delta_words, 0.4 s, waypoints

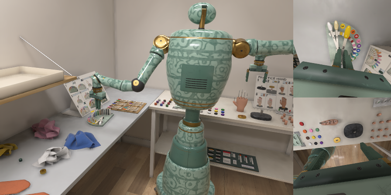R 831 362 1509, 0 100 0, 97 0 -23, 110. L -330 548 1356, -1 100 1, -89 -2 46, 7. Base. Camera 654, 1 32 95, 100 -2 0

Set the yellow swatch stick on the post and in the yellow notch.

R right 0 L right 6 down 7 near 15 tipaway 0 close 1
